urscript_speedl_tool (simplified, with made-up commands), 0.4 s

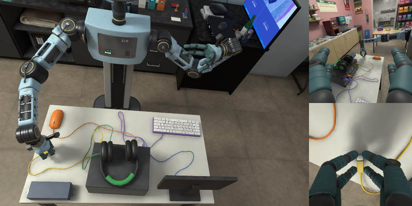R -356 1048 373, 10 99 6, 52 0 -86, 6, tips 19 -12 131, 19 10 130, -19 14 132, -19 -15 132. L 276 601 670, -91 7 -42, -40 14 90, 112, tips 19 66 131, 19 -66 131, -19 -66 131, -19 66 131. Base. Camera 1084, 14 82 56, 99 -17 0

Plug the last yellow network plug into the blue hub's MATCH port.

right: speedl(in_tool([0.036, 0.017, 0.002, -0.17, -0.01, 1.37]), a=5)
right: rq_move(234)
right: set_thumb([0.000, 0.000, 0.000])
right: set_index([0.000, 0.000, 0.000])
right: set_middle([0.000, 0.000, 0.000])
right: set_ring([0.000, 0.003, -0.001])
left: speedl(in_tool([0.000, 0.000, 0.000, 0.00, 0.00, 0.00]), a=5)
left: rq_move(0)
left: set_thumb([0.000, 0.000, 0.000])
left: set_index([0.000, 0.000, 0.000])
left: set_middle([0.000, 0.000, 0.000])
left: set_ring([0.000, 0.000, 0.000])
set_base([0.000, 0.000, 0.000])
